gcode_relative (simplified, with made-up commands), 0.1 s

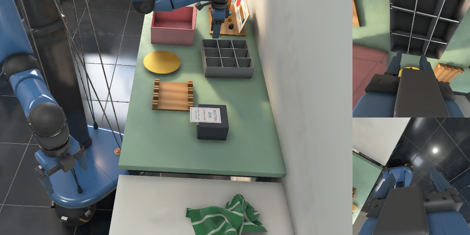R 562 -343 209, 0 0 -100, 0 -100 0, 94. L 334 563 154, 0 0 -100, 72 -69 0, 50. Base. Camera 1092 -522 980, -45 51 -73, 72 70 5

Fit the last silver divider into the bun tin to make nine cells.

T2 G91 G1 X-5.3 Y-7.1 Z0.4
